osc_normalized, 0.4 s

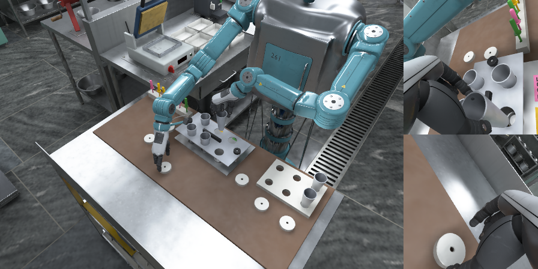R 649 -196 914, 0 0 -100, 92 39 0, 46, tips 15 5 124, 15 89 125, 6 43 75. L 385 -112 1027, -1 1 -100, -60 80 1, 24, tips 15 -19 124, 15 -71 125, 7 -44 63. Base. Camera 1056 378 1798, -51 -45 -73, -65 76 -2

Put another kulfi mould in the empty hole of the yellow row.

[0.000, 0.000, 0.000, 0.000, 0.000, 0.000, 0.04, 0.000, 0.000, 0.000, 0.000, 0.000, 0.000, 0.000, 0.000, 0.000, 0.008, -0.062, -0.037, 0.000, 0.000, 0.000, 0.81, 0.000, 0.000, 0.000, 0.000, 0.000, 0.000, 0.000, 0.000, 0.000, 0.000, 0.000, 0.000]
